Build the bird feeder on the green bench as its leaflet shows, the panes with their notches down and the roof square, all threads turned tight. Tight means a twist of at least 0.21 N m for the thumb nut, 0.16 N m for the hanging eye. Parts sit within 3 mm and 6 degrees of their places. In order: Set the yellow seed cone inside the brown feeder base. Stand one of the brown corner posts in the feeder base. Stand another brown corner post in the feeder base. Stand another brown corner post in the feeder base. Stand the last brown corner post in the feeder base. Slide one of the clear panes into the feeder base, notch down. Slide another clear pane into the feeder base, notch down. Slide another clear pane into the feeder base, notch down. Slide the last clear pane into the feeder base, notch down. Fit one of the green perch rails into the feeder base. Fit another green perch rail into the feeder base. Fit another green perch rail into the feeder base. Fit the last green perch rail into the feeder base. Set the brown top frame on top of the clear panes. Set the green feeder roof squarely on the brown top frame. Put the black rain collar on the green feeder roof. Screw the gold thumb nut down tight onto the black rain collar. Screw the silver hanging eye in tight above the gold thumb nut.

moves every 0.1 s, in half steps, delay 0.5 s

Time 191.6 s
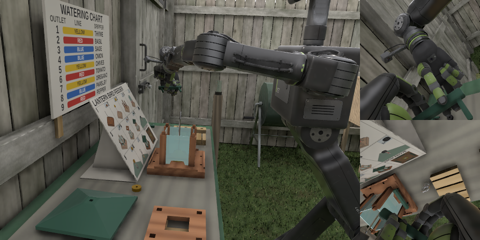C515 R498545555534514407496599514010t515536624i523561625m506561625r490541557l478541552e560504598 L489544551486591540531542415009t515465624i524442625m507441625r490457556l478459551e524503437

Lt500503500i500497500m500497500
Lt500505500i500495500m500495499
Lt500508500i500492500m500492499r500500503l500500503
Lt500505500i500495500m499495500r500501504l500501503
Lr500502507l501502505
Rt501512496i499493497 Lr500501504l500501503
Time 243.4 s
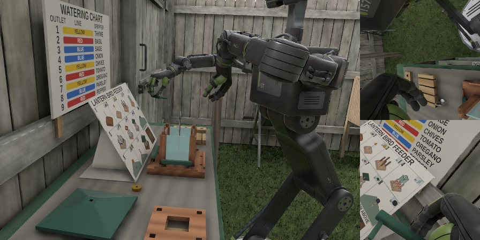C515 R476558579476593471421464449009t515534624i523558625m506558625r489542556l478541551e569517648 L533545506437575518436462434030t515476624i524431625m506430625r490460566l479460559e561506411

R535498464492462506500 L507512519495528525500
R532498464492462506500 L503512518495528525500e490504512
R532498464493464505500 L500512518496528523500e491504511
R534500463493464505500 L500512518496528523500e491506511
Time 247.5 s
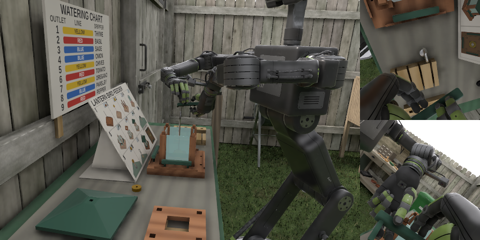C515 R509559544522580444527440425009t515534624i524557625m506558625r490543556l478541551e543519636 L521562548463520591493402518021t515471624i524436625m506435625r490460566l479460559e544515436

Lt500497499i500502499m500501499
Lt501490497i499504498m500502498r500500498l500500499
Lt501485495i499506498m499504497r500500497l500500497
Lt501485496i499507498m499506498r500500497l501500497
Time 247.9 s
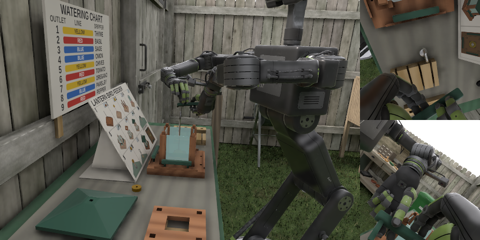C515 R509559544522580444527440425009t515534624i524557625m506558625r490543556l478541551e543519636 L521562548463520591493402518012t515468624i524440626m506440625r490460566l479460559e544515436

Lt502487496m500506498r500500497
Li498508497m500506497r500500497l501499498
Li498509497r500500497l500500498
Lr500500497l500500498
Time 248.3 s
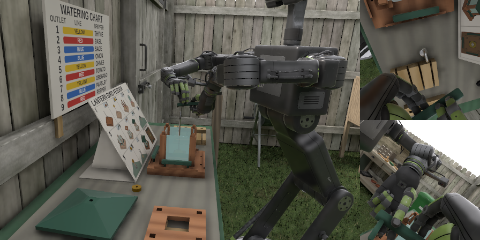C515 R509559544522580444527440425009t515534624i524558625m506558625r490543556l478541551e543519636 L521562548463520591493402518010t515467624i524441625m507442625r490460565l478460559e544515436

Lm500505498r500499497l500500498
hold
Lr500499498l500499498
hold
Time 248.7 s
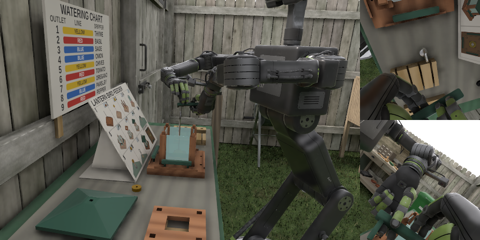C515 R509559544521580444527440425009t515533624i524558625m506557625r490543556l478541551e543519636 L521562548463519591493402518006t515464623i524442625m506443624r490460561l479460555e544515436

hold
Rt501510497i499495498m500496498 Lr499499499l500499499
Rt501500500i500499500m500499500
Rt500498500i500502500m500502500
Rt500497500i500505500m500505500 Lr500499499
Rt500494500i500509500m500510500r500499502l500500501
Rt500494500i500508500r500500504l501499504
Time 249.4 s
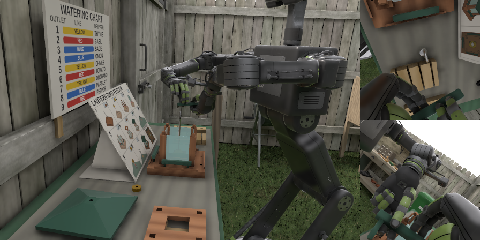C515 R509559544521580444527440425009t515533624i524558625m506557625r490543556l478541551e543519636 L521562548463519591493402518006t515464623i524442625m507443625r490459557l478459552e544515436

Rt500497500r500499504l500499503 Li498508498r500499500
Ri500501500r501497504l501498505 Li498508497
Rt500501500r500497504 Lm500501500
Rl501499504
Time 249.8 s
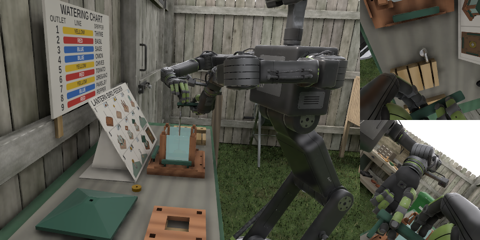C515 R509559544522580444527440425014t515530624i524560625m506559625r490543556l478541551e543519636 L521562548463520591493402518002t515461623i524443625m506446623r490458556l478458551e544515436

Rr500500502
Rr500500502
R499488504
R497472516r500501502
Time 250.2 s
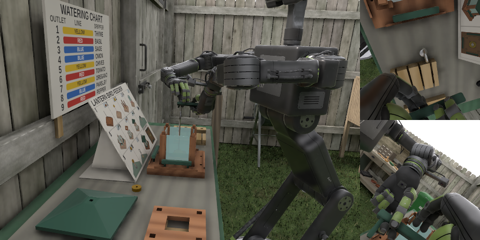C515 R509559544522580444527440425027t515525624i524568625m506567625r490541561l478540555e543519636 L521562548463520591493402518001t515461623i523444625m506447623r490457556l478458551e544515436

R494462523
R494462523
R496472517
R499486507
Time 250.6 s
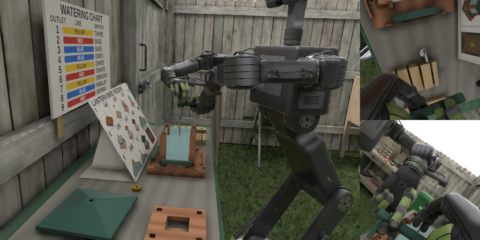C515 R509559544522580444527440425026t515526624i524567625m506567625r490540564l479539559e543519636 L521562548463520591493402518000t515461622i523444625m507447623r490457556l478458551e544515436

R503494500
hold
hold
R491492526504510498500 L506476487497490495500
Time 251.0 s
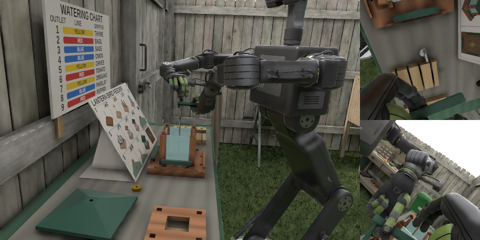C515 R507552549521580444527440425026t515526624i524567625m506567625r490540566l479539559e546517638 L521562548463520591493402518000t515461622i523445624m507447623r490457556l478458551e544515436

R477486556508520496500 L508458475492480488500
R467480580511528496500 L511460465489474485500
R462476589514532493500 L513474459486470483500
R459474593514534493500 L512482455486468483500
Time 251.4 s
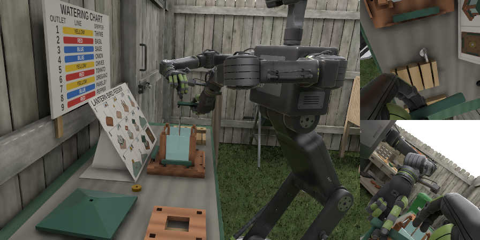C515 R507551550522580444527440425026t515526624i524567625m506567625r490540566l479539559e546517638 L521562548463520591493402518000t515461622i523445624m507447623r490457556l478458551e544515436

R460476589514532493500 L512488455487470481500
R467482574512526495500 L510492454487470481500
R478486552508520496500 L510494454487470481500
R488490527505512497500 L510494454484468482500
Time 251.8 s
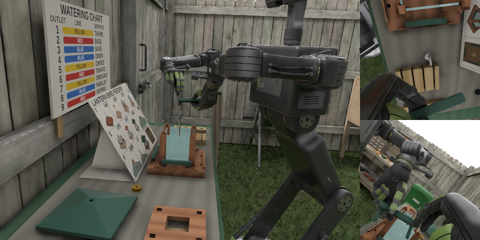C515 R501548563515583446513444418026t515526624i524567625m506567625r490540566l479539560e554516643 L522556542452529583481404523000t515461622i523445624m507447623r490457556l478458551e545507435

R498494509503504500500 L510494454484468482500
L509496455487470481500
L507496454487470481500
L509496455487470481500
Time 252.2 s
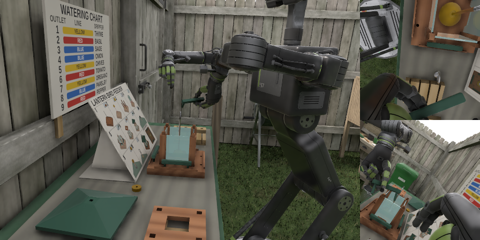C515 R492544581508587451492452413026t515526624i524567625m506567625r490540566l479539560e560515646 L523554531440545566463411526000t515461622i523445624m507447623r490457556l478458551e547501434

L509496455484468482500
L506498455484468482500
L508502457487470481500
L508508457487470481500
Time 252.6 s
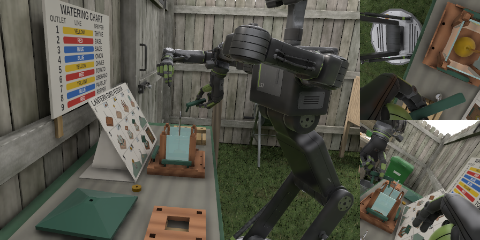C515 R491543583507588452488453412026t515526624i524567625m506567625r490540566l479539560e560515646 L524554521434560546445420525000t515461622i523445624m507447623r490457556l478458551e548497434

R503498497 L506516455486470483500e500496503
L505530457484468482500e497502503
L506546461486470483500
L506572471487474484500
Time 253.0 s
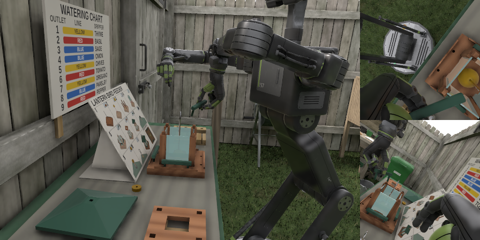C515 R491543583507588452488453412026t515526624i524567625m506567625r490540566l479539560e560515646 L525555511435572526431430519000t515461622i523445624m507447623r490457556l478458551e548494434

L503594481491480489500
L502606491494486492500e480560520
L503606497497490495500e485554518
L503586500497494497500
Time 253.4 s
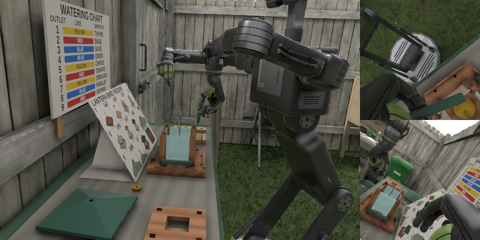C515 R491544583507588452488453412026t515526624i524567625m506567625r490540566l479539560e560515646 L526559501442582503419442508000t515461622i523445624m507447623r490457556l478458551e549494433

L504564498497496497500
L504534498
hold
hold
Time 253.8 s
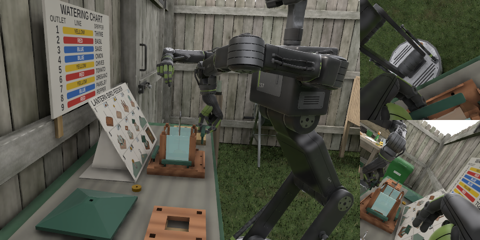C515 R491544583507588452488453412026t515526624i524567625m506567625r490540566l479539560e560515646 L527579497451586488413451499000t515461622i523445624m507447623r490457556l478458551e545505436

hold
L499504502502498501500t501493498i499508497m499500500
L497512503500498503500
hold
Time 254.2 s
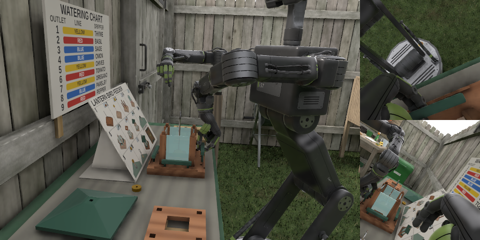C515 R491544583507588452488453412026t515526624i524567625m506567625r490540566l479539560e560515646 L527593496454587484412453497000t515461622i523445624m507447623r490457556l478458551e543513439

hold
L501498498
hold
hold
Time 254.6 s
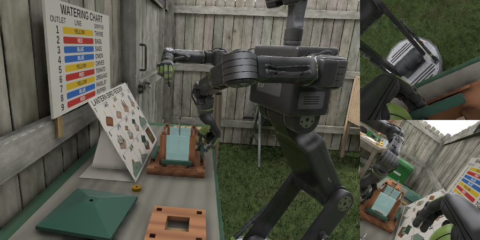C515 R491544583507588452488453412026t515526624i524567625m506567625r490540566l479539560e560515646 L526595497453587485412452496000t514461623i523445624m506447623r490457556l478458551e543514439

hold
L501498498502496501500
L503498497500494503500t503492498i499506498m500500501
L504496498499494502500
L504496498499496502500
Li499508497m500501499
L501498498502498501500
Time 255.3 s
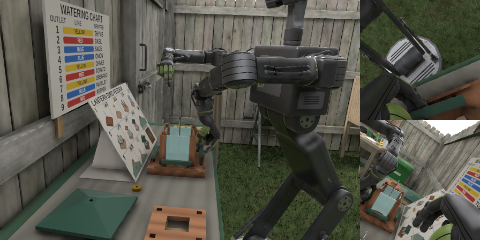C515 R491544583507588452488453412026t515526624i524567625m506567625r490540566l479539560e560515646 L526595497453587484413452496000t514461623i523445624m506447623r490457556l478458551e543515439

hold
L504498498500500500500t503493499i498507498m500500501
Lt503495499i498505498m500499501
hold
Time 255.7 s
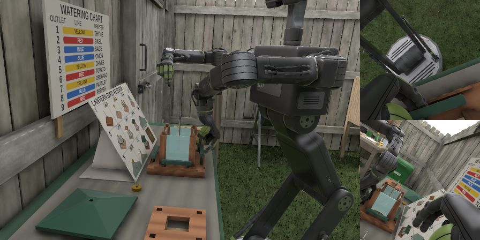C515 R491544583507588452488453412026t515526624i524567625m506567625r490540566l479539560e560515646 L526595497452586482413450493000t514461623i523445625m506447624r490457556l478458551e543514439

L501498498i499507498m500501500
L501500498t502494498
L503500500501498498500
hold
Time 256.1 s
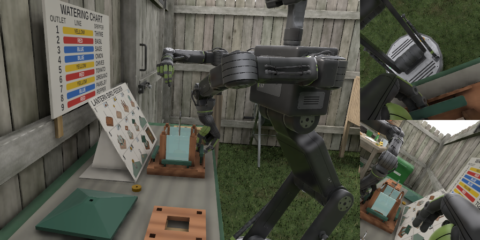C515 R491544583507588452488453412026t515526624i524567625m506567625r490540566l479539560e560515646 L526595497452586482414450492000t514461623i524445625m506447624r490457556l478458551e543514439

hold
hold
L501498498501500498500
L503498500503498497500
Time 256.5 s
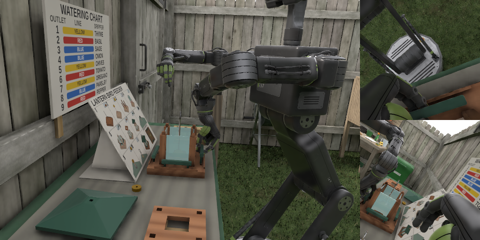C515 R491544583507588452488453412026t515526624i524567625m506567625r490540566l479539560e560515646 L526595497452586482414450492000t515461624i524445625m506447624r490457556l478458551e543514439

L503498500501498496500
L501500498501500496500
L501506498
L503510497
L504508498
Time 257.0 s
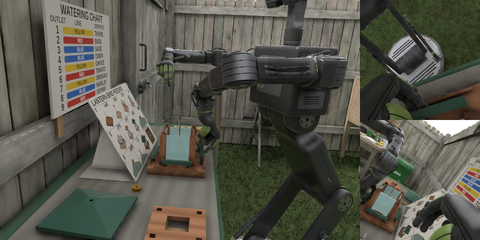C515 R491544583507588452488453412026t515526624i524567625m506567625r490540566l479539560e560515646 L526595497454587483413452491000t514462624i524445625m506447624r490457556l478458551e543515439

hold
hold
hold
L503502500
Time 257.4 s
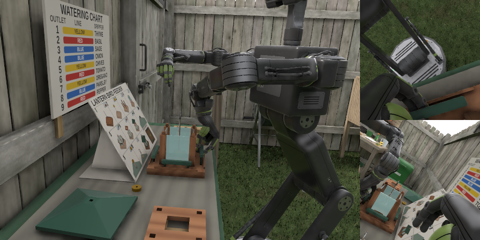C515 R491544583507588452488453412026t515526624i524567625m506567625r490540566l479539560e560515646 L526597497456588483412454490000t514462624i524445625m506447624r490457556l478458551e543516439

L503504500t502495499i499505498
L501504498t501498499i500502499
Lt500501500i500499500m500498500
Lt500503500i500496500m500495501
Lt500505500i500494500m500492501
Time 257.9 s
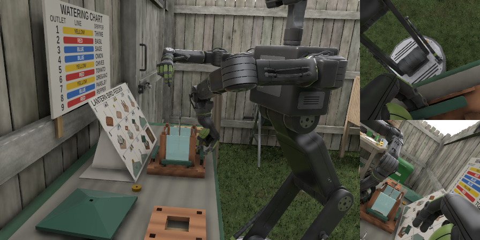C515 R491544583507588452488453412026t515526624i524567625m506567625r490540566l479539560e560515646 L526597497456588483412454490000t514462624i524445625m506447624r490457556l478458551e543517439

Lt501512500i501485500m500481502r500502503l501502502
Lt501509501i501484501m500478503r500503504l500501503
Li500483501m500477503r500502507l500502506
Li499485502m500480503
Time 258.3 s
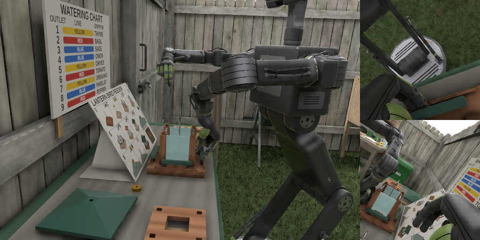C515 R491543583507588452488453412026t515526624i524567625m506567625r490540566l479539560e560515646 L527598497456588483412454490001t514463624i524445625m506449623r490457556l478458551e543517439

Lt500502500i500485502m500480504r500501503l500500503
Lt500503500i500486503m501481505r500500502l501500502
L508510499i501486503m501482505r500500502
Lt499504500i501486503m501482506
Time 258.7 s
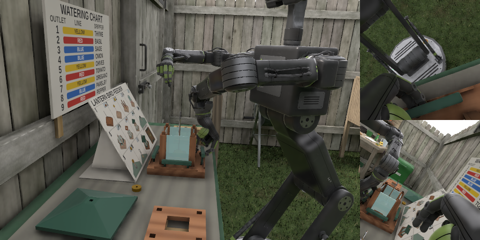C515 R491544583507588452488453412026t515526624i524567625m506567625r490540566l479539560e560515646 L526597497456588483412454490018t515473624i524438623m506441622r490459559l478460553e543517439

L511510499i501486503m501482506r500500501l500500501
L514510499i502485503m501481506r500500501
L515510497498500499500t499504501
L515510497m500480505
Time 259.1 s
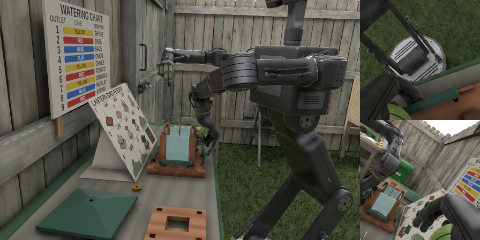C515 R491544583507588452488453412026t515526624i524567625m506567625r490540566l479539560e560515646 L526597497456588483412454490024t515473624i523434624m506434622r490460564l478461558e543516439

L518510497i502485502m500480505
L518510497
Li503485502
Lt499504501m501480505
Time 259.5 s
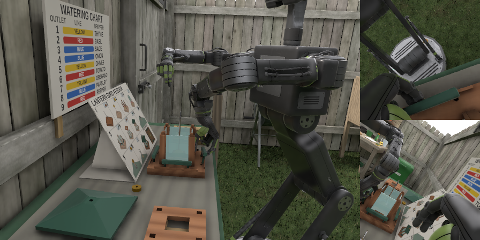C515 R491544583507588452488453412026t515526624i524567625m506567625r490540566l479539560e560515646 L526596497455588483412453490026t515474624i523433625m506433624r490460566l478461559e543516439

hold
Li503486501
Lm500480504
hold
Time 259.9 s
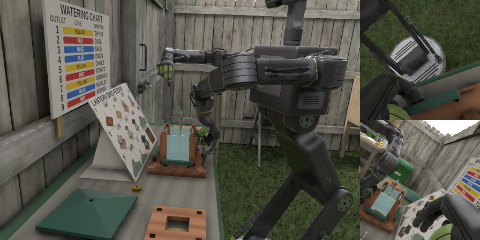C515 R491544583507588452488453412026t515526624i524567625m506567625r490540566l479539560e560515646 L527596497455588483412453490027t515474624i523432626m506433625r490460566l478461559e544516438

L511512496m500479504
hold
hold
L508506496t499505500
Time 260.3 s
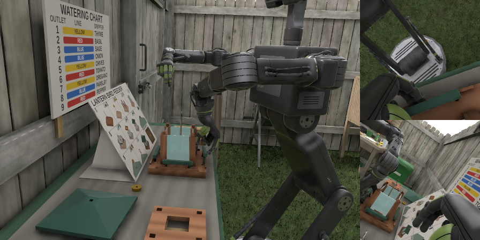C515 R491544583507588452488453412026t515526624i524567625m506567625r490540566l479539560e560515646 L527596497455588483412453490027t515474625i524431625m506433626r490460566l478461559e544516438

L507498495500500500500t500501500i501494501m500490503
L508500494t500495499i500502500m500501500r500500499
L508502491t501490498i499508499m500506498r500500497l501500498
L502502488t501485496i499510498m500509496l501500497
L501500490i499508498m500508497r500500497
L501498493t499507502i500499501m500498501r500500502l500500502
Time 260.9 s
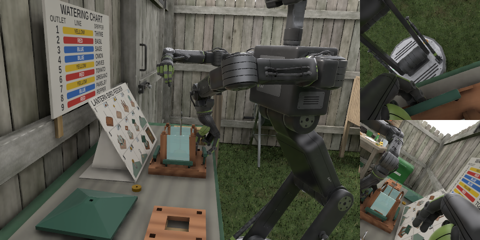C515 R491544583507588452488453412026t515526624i524567625m506567625r490540566l479539560e560515646 L527595497455588483412453490028t515474624i524429626m506431626r490460566l478461559e544516438

Lt499512503r500500502l500500502
Lr500500502
Lt500504501i500499500r500500501l500500501
hold
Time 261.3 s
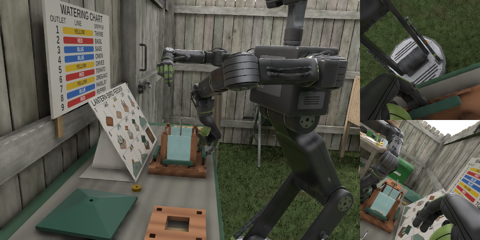C515 R491543583507588452488453412026t515526624i524567625m506567625r490540566l479539560e560515646 L527596495456588483412453490007t516461621i523438624m506439623r490460563l479461557e544516437

hold
L510496498501502498500t500502500i500497500m500497500
L514494496
L511494496501504498500
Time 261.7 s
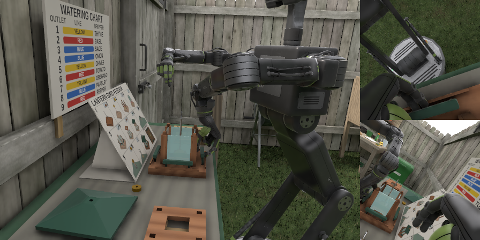C515 R491544583507588452488453412026t515526624i524567625m506567625r490540566l479539560e560515646 L527595495456588483412453490022t515472624i524435626m506435625r490460565l479461559e544516437

L505496497503506497500e498496499
L501498498504506495500e499498502
L501500498504508495500
L501500498504508495500
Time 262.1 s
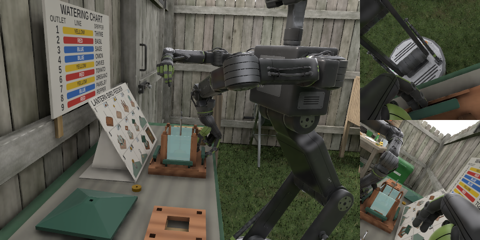C515 R491544583507588452488453412026t515526624i524567625m506567625r490540566l479539560e560515646 L528595495456588484412454490027t515474624i524432626m506432626r490460566l479461560e545515436

L503498497503506497500
L503498497503506497500
L501498498504508495500
L501498498504508495500
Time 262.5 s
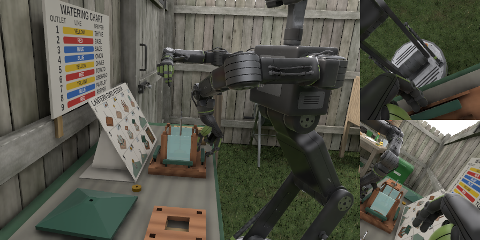C515 R491544583507588452488453412026t515526624i524567625m506567625r490540566l479539560e560515646 L529595495458590488410457494028t515474624i524432626m506432626r490460566l479461560e545515435

L501498498503508497500
L503498497503508497500
L503500497504506495500
L501500498504506495500
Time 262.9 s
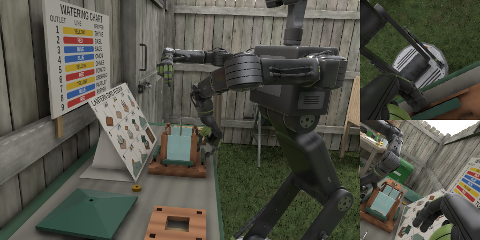C515 R491544583507588452488453412026t515526624i524567625m506567625r490540566l479539560e560515646 L529595494460591491409460497028t515474624i524432626m506432626r490460566l479461560e545516434

L500498497503508497500
L501498498503508497500
L503498497504506495500
L503498497504506495500
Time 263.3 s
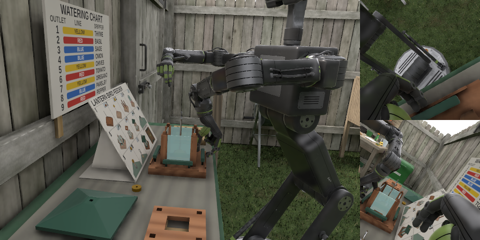C515 R491544583507588452488453412026t515526624i524567625m506567625r490540566l479539560e560515646 L529595495462593496407462502028t515474624i524432626m506432626r490460566l479461560e545516434

L501498498504508498500
hold
hold
hold
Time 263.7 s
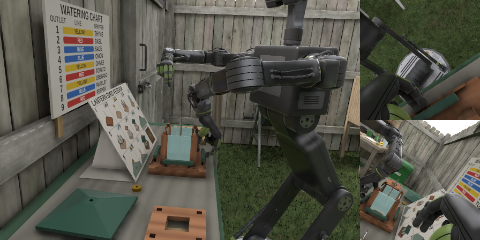C515 R491544583507588452488453412026t515526624i524567625m506567625r490540566l479539560e560515646 L529595495465594500406465506028t515474624i524432626m506432626r490460566l479461560e546517433

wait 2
L510472498
Re497500497 L515444497e504464493
L513422497e505454491
L505416497501498498500t500505500i500495500m500495500e506454492
L505428488500490497500t500512500i500489500m500489500
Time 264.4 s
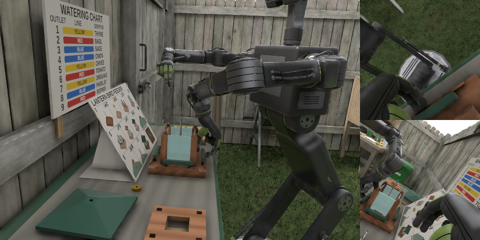C515 R491544583507588452488453412026t515526624i524567625m506567625r490540566l479539560e560515646 L529595495467594503406467509028t515474624i524432626m506432626r490460566l479461560e546518432

L509446476500480497500m500490500
L513472466501472496500
L513496459500466494500
L514508455500462494500
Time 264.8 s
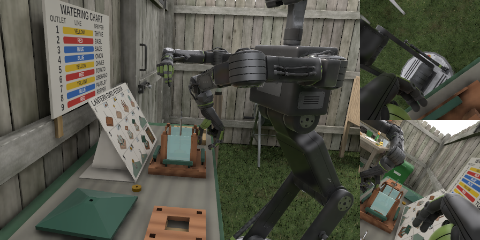C515 R491543583507588452488453412026t515526624i524567625m506567625r490540566l479539560e560515646 L530583494467594503406466509028t515475624i524431626m506431626r490460566l479461560e548509430

L514508455500462494500e528502461
L513508456501462496500
L513508456501462496500
L514508455501464493500
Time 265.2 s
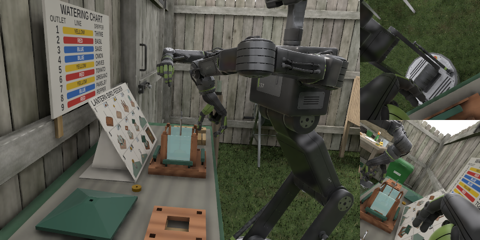C515 R491544583507588452488453412026t515526624i524567625m506567625r490540566l479539560e560515646 L532573489469595498405469493050t515486624i524421626m506421626r490460566l479461560e552506423

L513508456500462494500
L512508455501462496500
L510508454501462496500e540502465
L507506454501464496500
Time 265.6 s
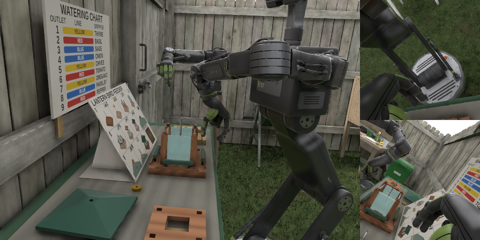C515 R491543583507588452488453412026t515526624i524567625m506567625r490540566l479539560e560515646 L534575480474596491409472469051t515486624i524421626m506420626r490460566l479461560e557507416

L505506457501464496500
L502508457501462496500
L502508454503462497500
L499508455503462497500
